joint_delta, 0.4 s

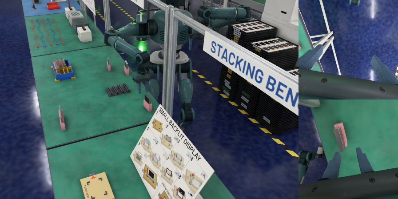R joints 96 36 -99 78 -83 86 14, 546 -208 117, -1 0 -100, 46 -89 0, 36. L joints 125 37 -97 103 -59 98 -113, 395 132 312, 0 0 -100, 0 100 0, 110. Torso joints 345. Base. Camera 1918 -216 960, -83 3 -55, 3 100 0

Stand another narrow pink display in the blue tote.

R493447505441499501490500 B500500500
